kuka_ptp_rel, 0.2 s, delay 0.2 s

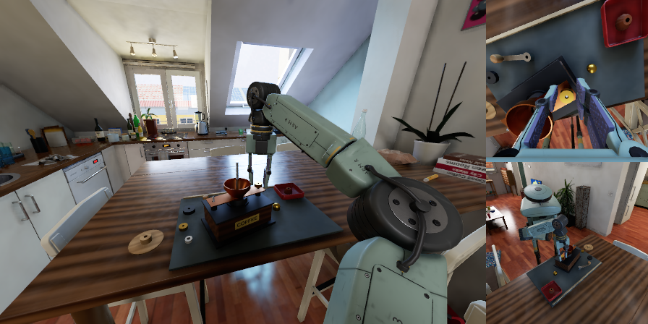R joints 36 122 -68 73 -62 115 40, 717 78 133, 2 2 -100, 17 -98 -2, 32. Torso joints 600. Base. Head 13 19. Camera 247 21 353, 92 21 -32, 22 -97 0

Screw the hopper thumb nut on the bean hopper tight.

PTP_REL {A1 -0.05, A2 0.01, A3 -0.07, A4 -0.12, A5 0.03, A6 0.02, A7 -0.32}
